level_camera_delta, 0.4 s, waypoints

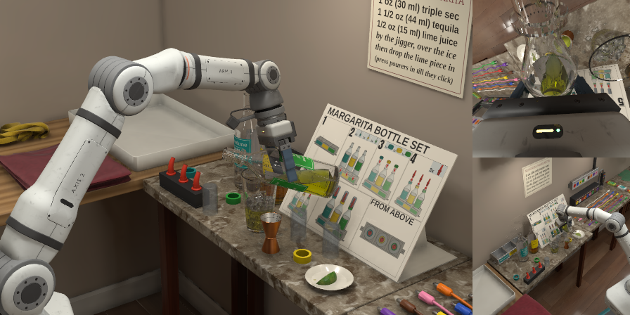R 107 676 1536, 25 94 -23, -29 30 91, 77. Base. Camera 865, 0 38 92, 100 0 0

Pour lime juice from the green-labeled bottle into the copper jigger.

R460473549485448495490
